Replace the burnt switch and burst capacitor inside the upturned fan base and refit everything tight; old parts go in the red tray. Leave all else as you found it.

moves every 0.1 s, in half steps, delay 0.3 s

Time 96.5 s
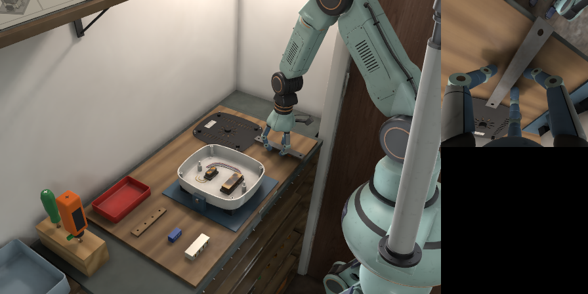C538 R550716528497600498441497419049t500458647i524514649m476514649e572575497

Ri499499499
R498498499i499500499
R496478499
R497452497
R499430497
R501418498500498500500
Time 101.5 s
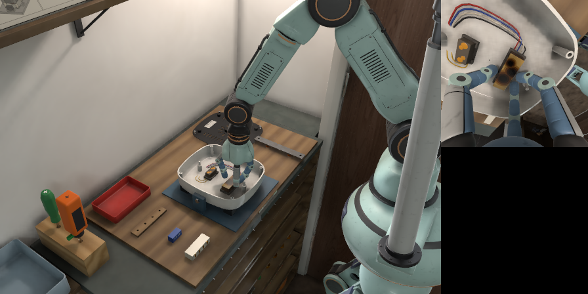C538 R513706475500600500582500443027t500459647i510506646m490506647e557570465

hold
Rm498500501
Rt500512500i499499501
Rt500520502i498498500m501499500
Rt500520501i498498500m502498500
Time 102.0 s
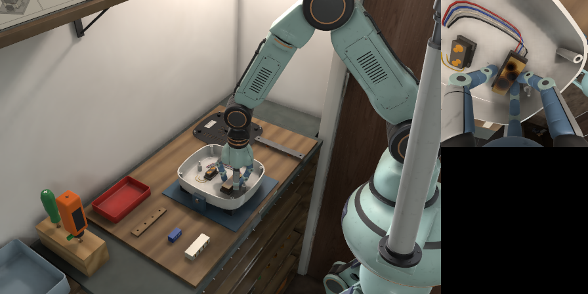C538 R513707475500600500582500443026t500459647i510506646m491506646e556571466

Rt500520500i498497499m503496500
Rt500523498i498495498m503493499
R505504498t500526495i497491497m503490498
Rt500526494i497488496m503486496
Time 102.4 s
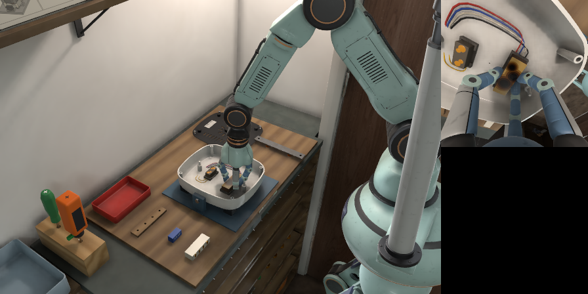C538 R512707475499600500582501443020t500470651i509508648m491508648e557570466

Ri497485495m502482493
hold
hold
R505504498
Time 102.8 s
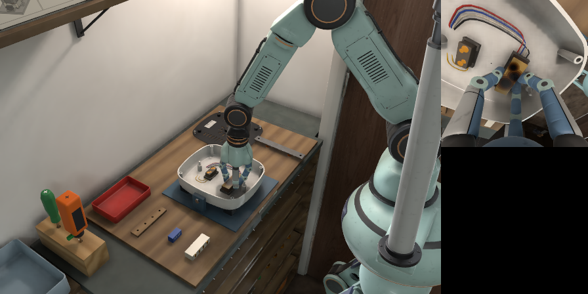C538 R512707475498600501582502443018t500472654i509508648m492508648e557570465

R505500498
R505496498
R505490498
R505486498
R503486497
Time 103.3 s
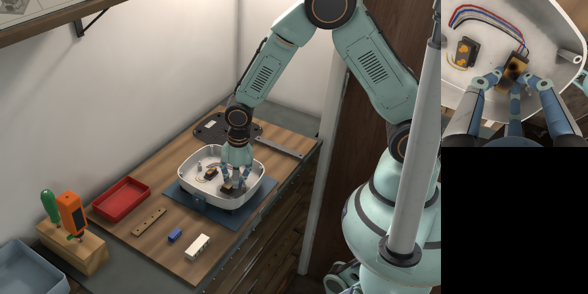C538 R512706475499600501582502443018t500471654i509507648m491507648e557570465

R501492498i500498499m500499499
Ri500497498m500498499
R499498502i500494497m501495498
Ri499487496m501487497
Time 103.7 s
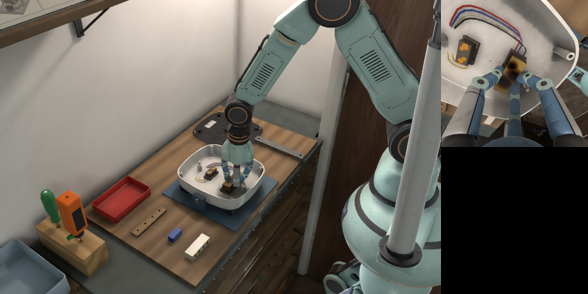C538 R513704475500600500582500443018t500471655i509506647m491506647e559569465

Ri498480495m501480496
Ri498475494m501476495
R500496500
R500476500
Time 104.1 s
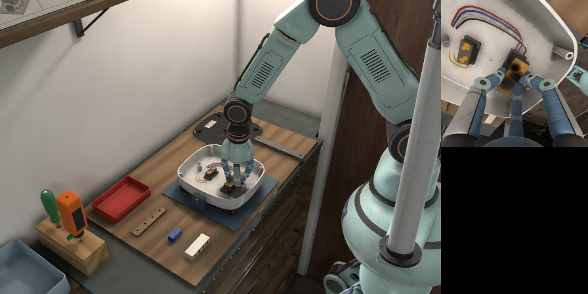C538 R513704475500600500582500443019t500475654i509511647m491511647e559568465

R496454499500502500500
R479448494501512503500
R459458490500522504500
R430476486499534504500
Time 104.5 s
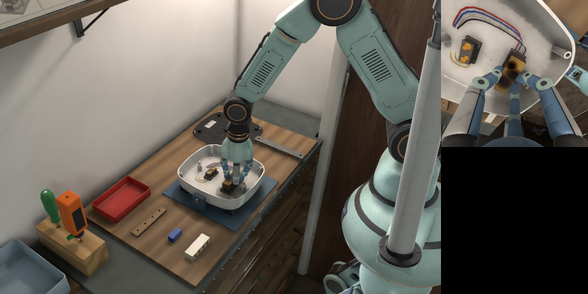C538 R512700475500600500582500443018t500470655i509505647m492505648e562566464

R406492483498546506500
R390500479497554507500
R385500477496560509500
R383500476496562509500
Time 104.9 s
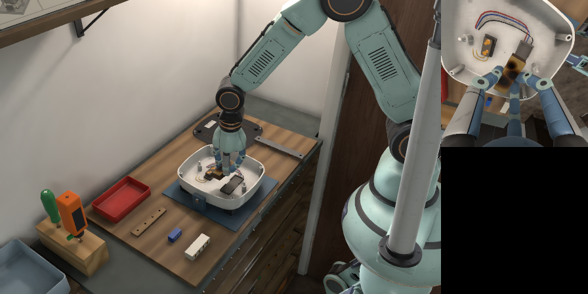C538 R501693473497600500569502428018t500470655i509505647m492505648e559567462

R383500476494560510500
R382500478494560510500
R380500477494560510500
R381500475492562510500
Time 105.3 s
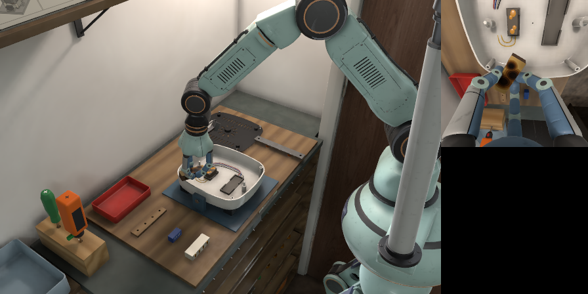C538 R476693468492600501531503405018t500470655i509505647m492505648e547578460

R381500475491562512500
R384500479491558512500
R390502479489556511500
R407512481490548509500
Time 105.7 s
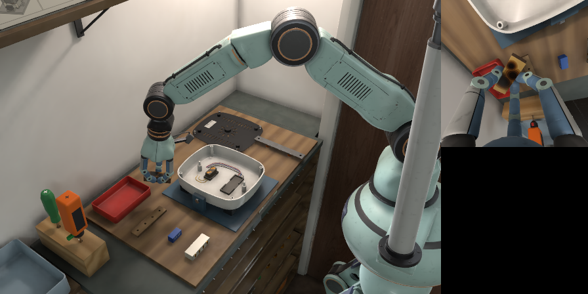C538 R453692464487599501492500400018t500470655i509505647m492505648e537589458

R428522487493536508500
R457532494496522505500
R480536497499510504500
R492526499
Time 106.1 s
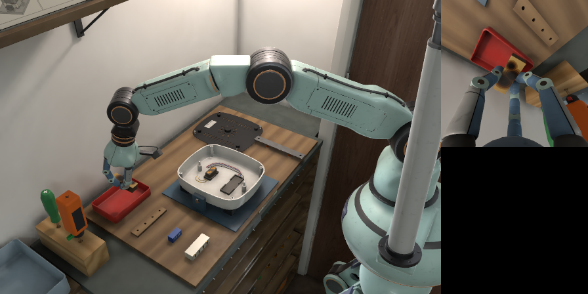C538 R428694459481598501450491414018t500470655i509505647m492505648e524617454

R496512500
hold
R500502500
hold
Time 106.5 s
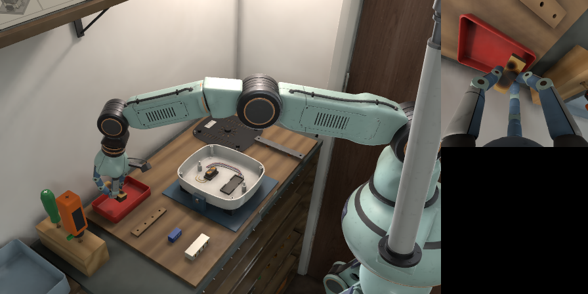C538 R423700458479598502444489418018t500470655i509505647m492505648e522625453

hold
hold
hold
hold
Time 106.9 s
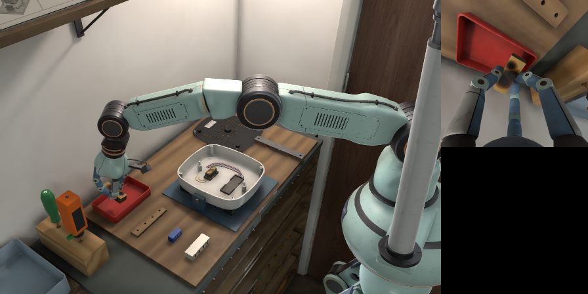C538 R423701458479598502444489418018t500470655i509505647m492505648e522624453

R492522503499500502500
R487544506
R490552505
R496548500
R498538499
R498528499
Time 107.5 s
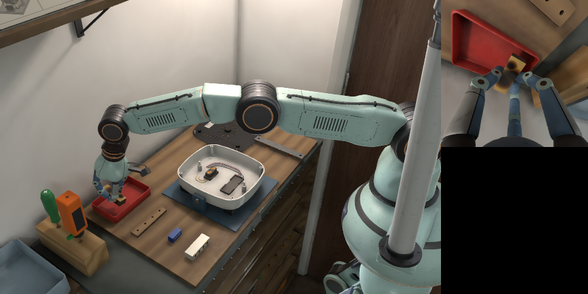C538 R422707459478598501444489418018t500470655i509505647m492505648e521633454

R500516500
Ri500500499m501500498
Rm502501497
Ri501499500m502500496
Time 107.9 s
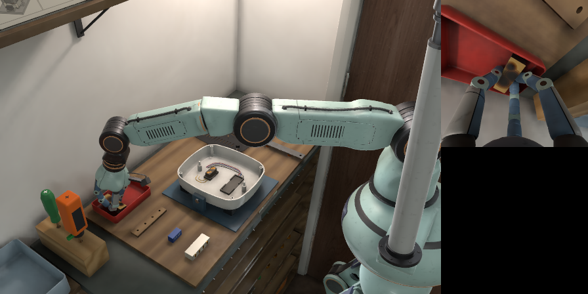C538 R421713459478598501444489418018t500469655i508505647m491505648e520638453

Rt500504498i510503500m492503498
Rt500483497i514501498m486501498
Rt500486496i516497498m483497498
Rt500487494i516499497m479500500
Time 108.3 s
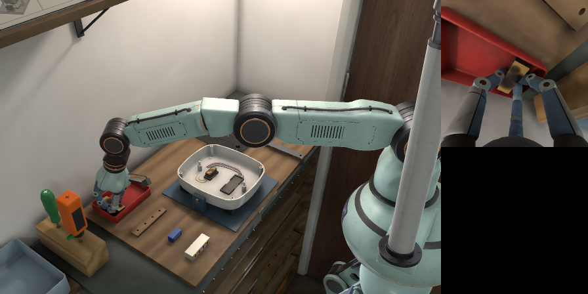C538 R422714459478598501444489418021t500477654i509513647m491514647e520638453

Rt500484494i506503501m494502503
Rt500478499i503508504m503504503
Rt500485502i493509504m508502502
Rt500494504i488509503
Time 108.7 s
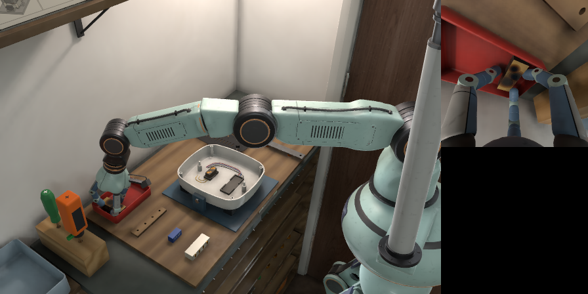C538 R421714459478598501444489418049t500462648i525512644m471513645e520638453

Ri488505501m504500500
Rt500502502i491499499m502500500
Rt500503501i497493497
Ri504491497
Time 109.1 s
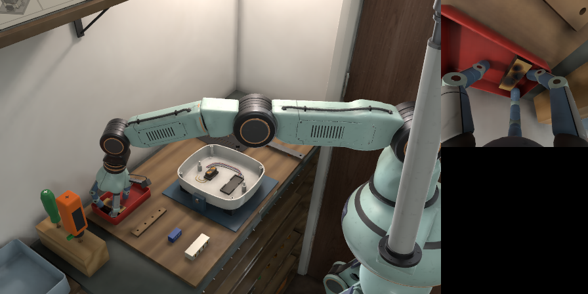C538 R421714459478598501444489418059t500444650i519522649m477516648e520637454

Rt500504500i507496499
R498498499i507500501
R498474499t500503499i504502501
R500446500t500503499i503501501m499500500
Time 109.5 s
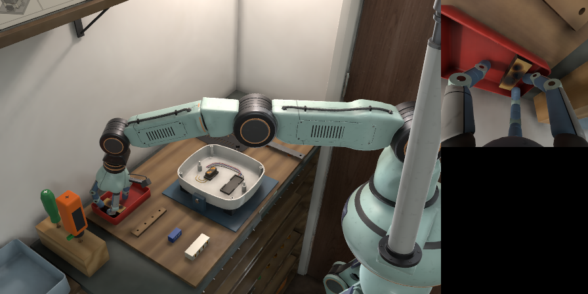C538 R421714459478598502444489418052t500445651i516514646m479516648e520637453

R505428498502498501500t500505498i503500500m498499499
R514430492503492499500t500507498i503499500
R536448480506476496500t500506498m498499499
R561474466507458492500t500504498i502499499
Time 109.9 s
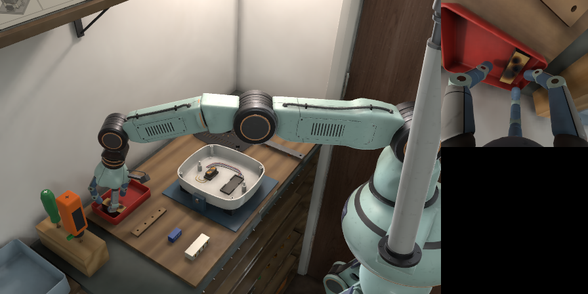C538 R421706459478598501445489418053t500450650i521516647m478516648e521630453

R585488452510442491500
R603498444513432490500t500501499
R612500438511426487500t500501500
R614502437510424485500t500501500
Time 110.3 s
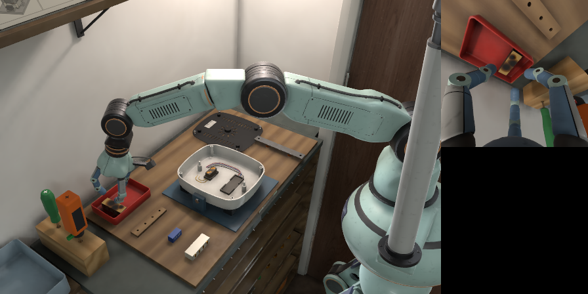C538 R431697453481598501465494407049t500457647i524514647m476514647e527606451

R613502436510424485500
R613502436508422486500
R613502436505424487500
R609502439503426486500
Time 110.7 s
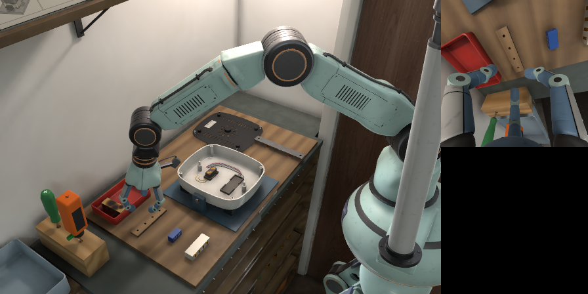C538 R455697440488599501519503402049t500458647i525514646m476514647e538588446

R593508448502436488500
R574516458502450490500
R547530473500470494500
R520538488500486496500
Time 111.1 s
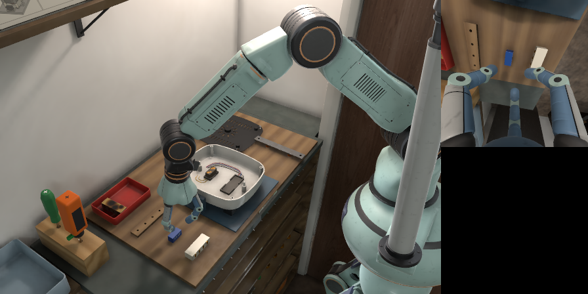C538 R476697428495600500564503423049t500459647i525514646m476514647e545579442

R506530496499494497500
R503514499
R502504501
R500502500
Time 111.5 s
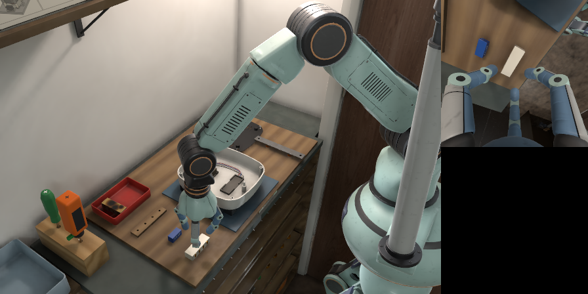C538 R487703422500600500582500442049t500459647i525514646m476514647e545579438

hold
hold
hold
hold
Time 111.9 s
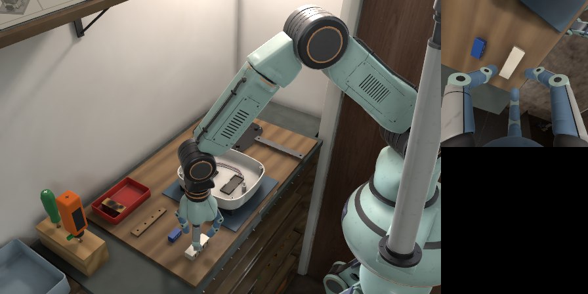C538 R487704422500600500582500443049t500459647i525514646m476514647e545579438

hold
R500516506
R500534511
R500542511
R499540508
R499532504
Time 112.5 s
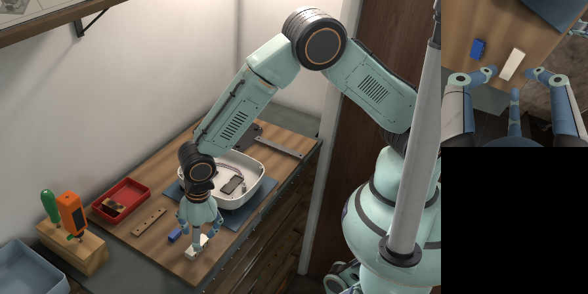C538 R487708423500600500582500443049t500459647i525514646m476514647e544581439

R499524502
hold
R500504500
hold
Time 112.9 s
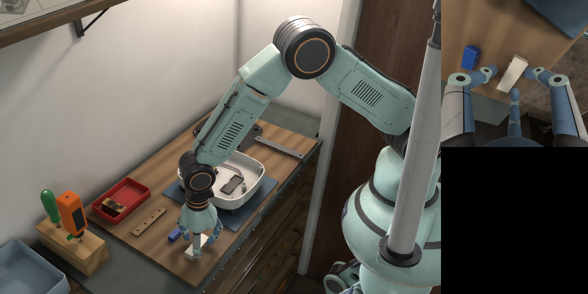C538 R487715424500600500582500443049t500459647i525514646m476514647e540585439

hold
Rt500510500i495497501m505497501
Rt500505503m504497501
Rt500506503m504497501
Rt500507502i495497501m504497501
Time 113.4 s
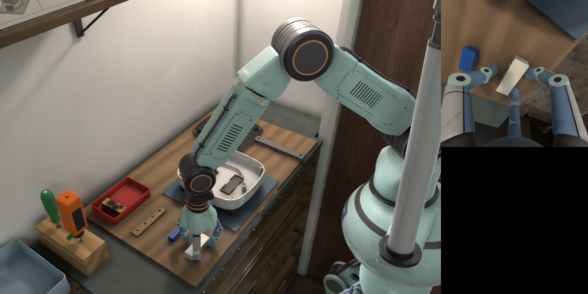C538 R487715424500600500582500443046t500461647i524514647m477514647e540585439

Rt500511500i495497501m505497501
Rt500512499i495497501m506497500
Rt500513497i495497500m507496499
Rt500515496i494496500m508494498
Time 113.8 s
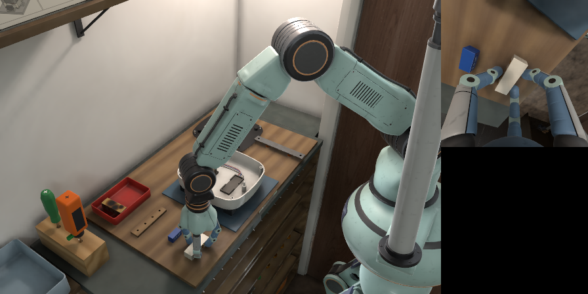C538 R487715424500600500582500443032t500471650i518511648m482511649e540585439

Ri494494498m507493497
R500502500501500498500t500512496m506492497
Rm505492497
Ri496493498
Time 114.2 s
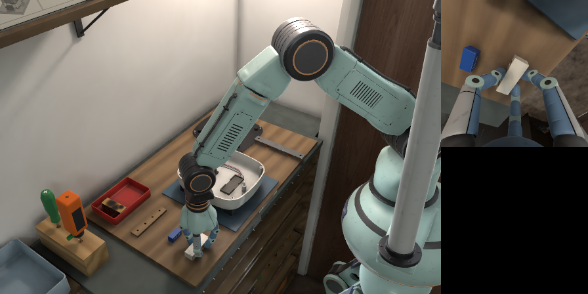C538 R487715424500600500582500443027t500474650i516512650m484512650e540585439

R500496500
R500474500
R500452500
R500444500
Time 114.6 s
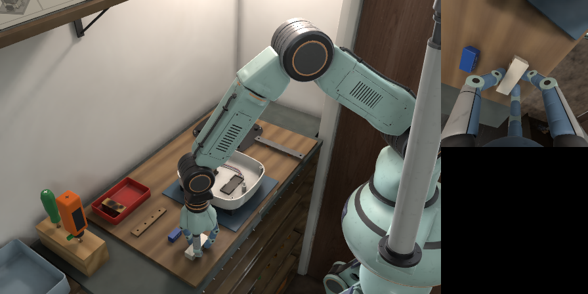C538 R487715424501600500582500443027t500474650i516511650m484512650e540585439

R500452500
R500470500
R500486500
hold
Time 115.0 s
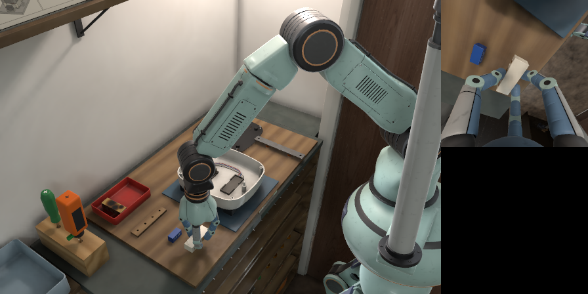C538 R487705424500600500582500443027t500474650i516511650m484512650e545579439

hold
R500500500
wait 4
R501474503
R503450508
R514448529
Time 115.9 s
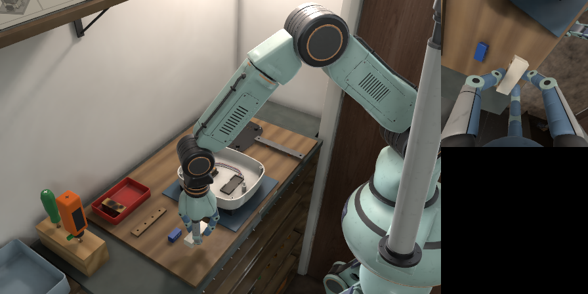C538 R487703424501600500582500443027t500474650i516511650m484512650e546578440

R525464552
R535480580
R543494600
R550500614
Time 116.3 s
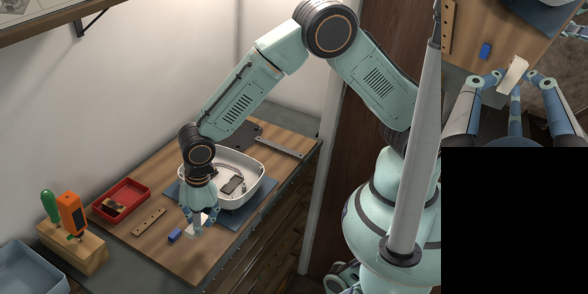C538 R489694428500600500582500443027t500474650i516511650m484512650e552572443

R553500617
R553500617
R547500611
R542510596498502493500
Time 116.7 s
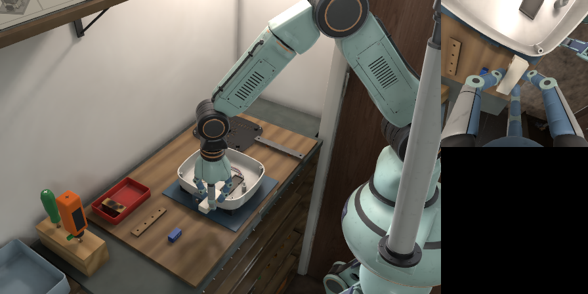C538 R499693450500600499582499443027t500474650i516511650m484512650e559566454

R531522576497502486500
R514536546496500477500
R503540520493500474500
R500530506495500481500
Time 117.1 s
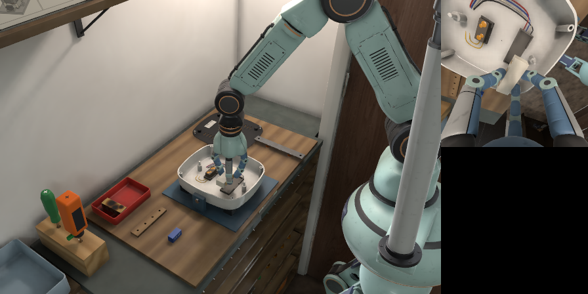C538 R509694472503600497581496442027t500474650i516511650m484512650e562566464

R499514502499500491500
R500504500501500496500
hold
hold
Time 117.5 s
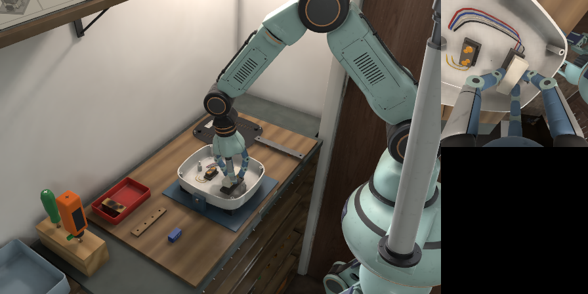C538 R511701476518598493580481442027t500474650i516511650m484512650e554573467

hold
hold
hold
hold
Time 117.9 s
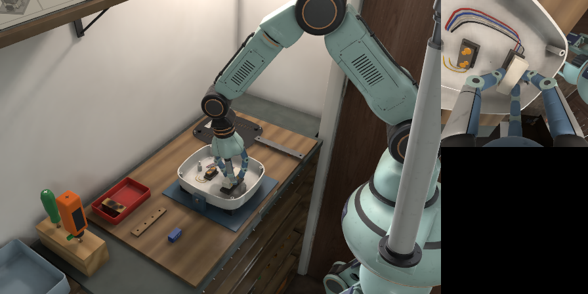C538 R511701476519598494579481442027t500474650i516511650m484512650e553574467

R500506500498502499500
R502512501
R502514501498502499500
R501512498
R499506497
R498502495
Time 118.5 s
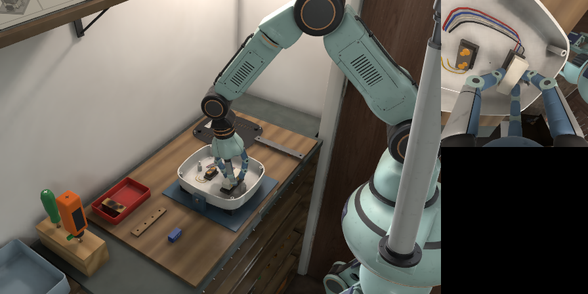C538 R511703476520598493579480442027t500474650i516511650m484512650e552575468

R499502497497500503500
R500502500494500504500
R499502502494502504500
R499502502494502504500
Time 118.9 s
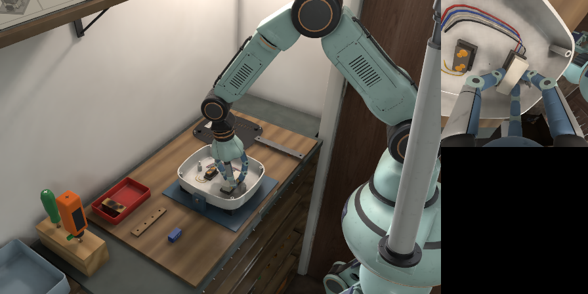C538 R511704475519598492579480442027t500474650i516511650m485512650e552575468

R497502503
R494500504499498502500
R497500503505498508500
R503504499509498514500
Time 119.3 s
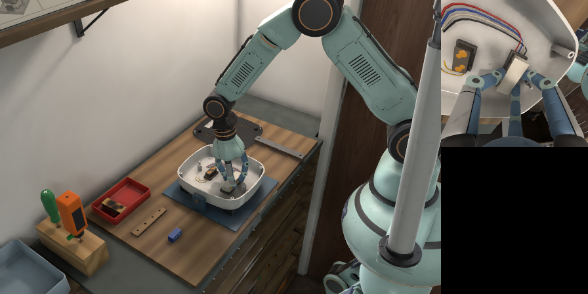C538 R511705476516598488579479442027t500474650i516511650m485512650e552575469

R505504498512500518500
R505504498511500515500
R503504497508500512500
R503506497505500508500
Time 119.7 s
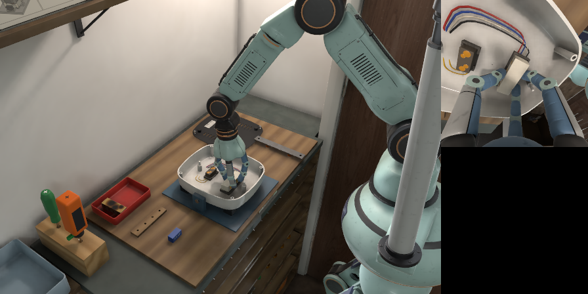C538 R510705476509599492581488442027t500475650i516512651m485512650e555573468

R501504498502500505500
R501504498501500503500
hold
R500504500
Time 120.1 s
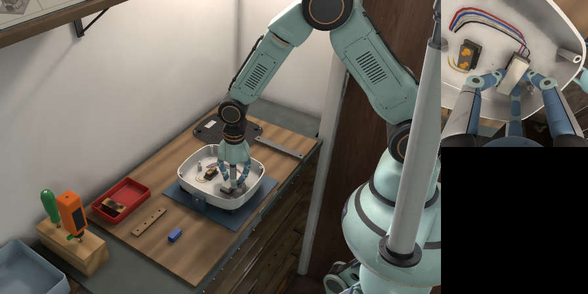C538 R511706476502600498581497441027t500475650i516512650m485512650e556571466

Rt500494499i506503500m494503500
Rt500494498i505503499m495503499
Rt500494498
Rt500492499i507504500m494504500
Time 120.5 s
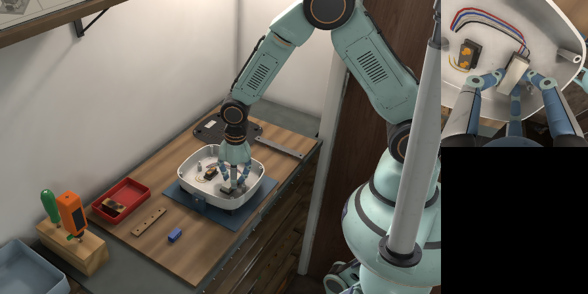C538 R511706476501600499581499441027t500474650i516511650m485512650e557571466

Rt500488500i510505502m491505501
Rt500488500i508503501m493503500
Rt500494500i505502499m495501499
Rt500499499i505502499m494501499
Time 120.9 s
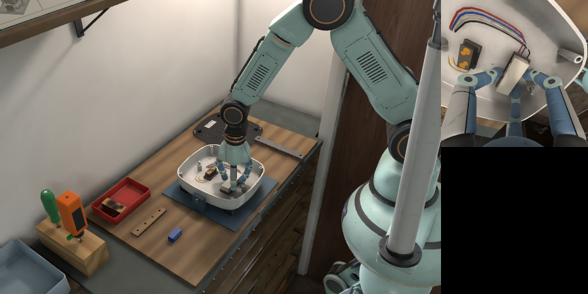C538 R511706476501600499581499441043t500465648i522515649m478516649e556571466

Rt500502499i505502498m495501498
Ri505502498m495502498
Ri505502498m495502498
Ri504502499
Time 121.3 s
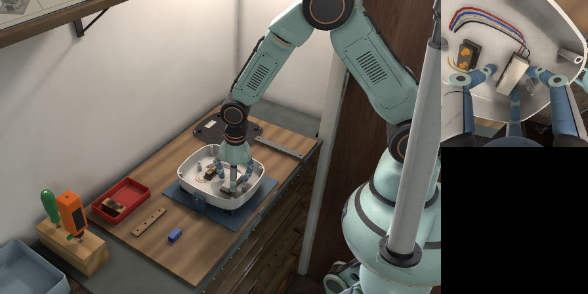C538 R511706476501600499581499441059t500457647i529518649m470518649e556571466

Rt500501500
R500498500
R502486501
R503474499
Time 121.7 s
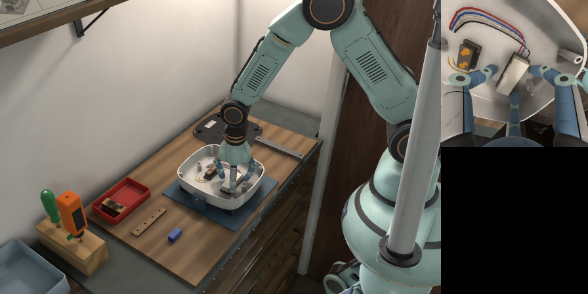C538 R511706476501600499581499441066t500458647i535520647m465520646e556571466

R497476501502498501500
R492484505502496501500
R492490505
R494496504
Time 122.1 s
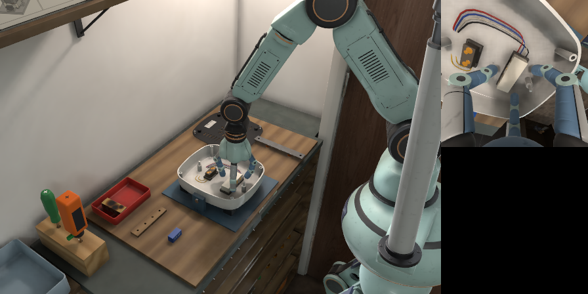C538 R511703476500600499581499441066t500459647i535521647m465521646e558569466

hold
R500500500
hold
hold
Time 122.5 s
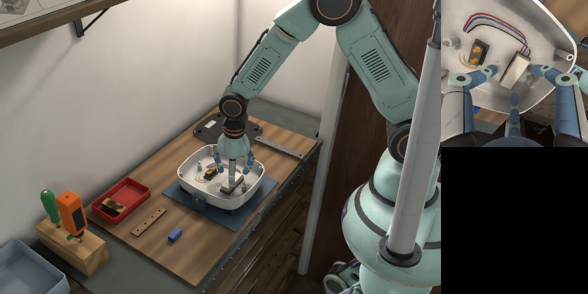C538 R510701477500600499582499443066t500459647i535521647m465521646e559568466

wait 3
Rt500521499i485491500m514492501
Rt500519503i489494504m511494504
Rt500519502i489494503m511494503
Rt500518499i486492500m513492501
Ri483490497m516490498
